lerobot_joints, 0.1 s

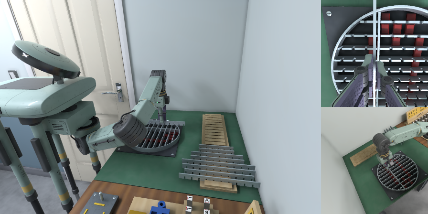R joints 29 114 -64 109 -58 105 -90, 553 215 963, 1 0 -100, 1 -100 0, 4. Torso joints 519. Base. Camera 786 -651 1444, -24 88 -41, 97 23 -7
{"j1.pos": 29.0, "j2.pos": 114.4, "j3.pos": -63.5, "j4.pos": 109.0, "j5.pos": -57.7, "j6.pos": 104.7, "j7.pos": -90.4, "grip.pos": 3, "t1.pos": 518.8, "forward.pos": 0.0, "left.pos": 0.0, "turn_left.pos": 0.0}

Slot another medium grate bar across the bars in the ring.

{"j1.pos": 27.6, "j2.pos": 115.5, "j3.pos": -62.2, "j4.pos": 112.5, "j5.pos": -54.9, "j6.pos": 102.9, "j7.pos": -84.9, "grip.pos": 0, "t1.pos": 518.9, "forward.pos": 0.0, "left.pos": 0.0, "turn_left.pos": 0.0}
